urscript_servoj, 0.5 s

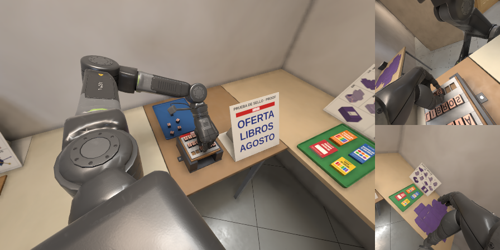R joints 132 21 -81 43 -94 101 -159, 539 -216 646, 0 0 -100, 100 0 0, 96, tips 15 -12 123, 21 106 124, 4 106 125, -13 107 122, -28 104 102. L joints 84 79 -104 108 122 -64 -88, 312 318 104, 0 0 -100, 21 98 0, 5, tips 15 -32 124, 16 -60 125, 7 -45 63, -10 -43 56, -22 -42 51. Torso joints 382. Base. Head 52 47. Camera 41 65 625, 42 54 -73, 79 -61 0
servoj([2.3116, 0.3693, -1.4205, 0.7453, -1.6482, 1.7588, -2.7666]) # right
rq_move(0) # right
set_thumb([0.015, -0.012, 0.123]) # right
set_index([0.021, 0.106, 0.124]) # right
set_middle([0.004, 0.106, 0.125]) # right
set_ring([-0.013, 0.107, 0.122]) # right
set_little([-0.028, 0.104, 0.102]) # right
servoj([1.4596, 1.3800, -1.8136, 1.8805, 2.1243, -1.1225, -1.5327]) # left
rq_move(241) # left
set_thumb([0.015, -0.032, 0.124]) # left
set_index([0.016, -0.060, 0.125]) # left
set_middle([0.007, -0.045, 0.063]) # left
set_ring([-0.010, -0.043, 0.056]) # left
set_little([-0.022, -0.042, 0.051]) # left
set_torso([0.382])
set_base([0.000, 0.000, 0.0000])
set_head([0.9120, 0.8125])

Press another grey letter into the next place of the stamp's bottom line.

servoj([2.3121, 0.3676, -1.4207, 0.7441, -1.6484, 1.7591, -2.7663]) # right
servoj([1.4258, 1.3667, -1.8225, 1.8628, 2.1206, -1.0904, -1.5590]) # left
rq_move(255) # left
set_thumb([0.018, -0.057, 0.114]) # left
set_index([0.020, -0.036, 0.115]) # left
set_middle([0.007, -0.044, 0.063]) # left
set_ring([-0.011, -0.043, 0.056]) # left
set_little([-0.021, -0.041, 0.052]) # left
set_base([0.000, 0.000, -0.0004])
